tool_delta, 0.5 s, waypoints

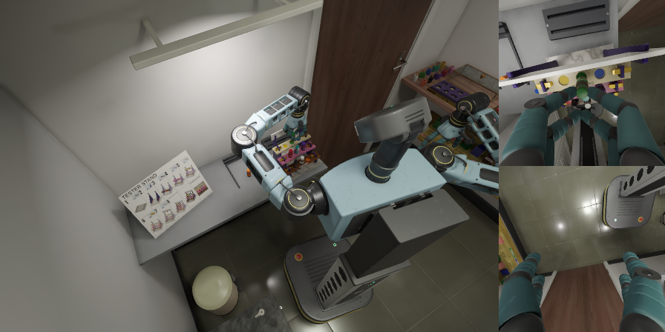R 709 846 671, -1 100 0, -96 -1 -28, 112, tips 19 -66 131, 19 66 131, -19 66 131, -19 -66 131. L 141 871 792, -1 100 -1, 95 1 31, 11, tips 19 14 130, 19 -13 130, -19 -7 128, -19 5 128. Base. Camera 1061, -6 81 59, 100 8 0

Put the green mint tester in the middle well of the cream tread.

R500500500t500500500i500500500m500500500r500500500 L504498523499500500489t500498499i500504498m500502499r500499499 B500500500
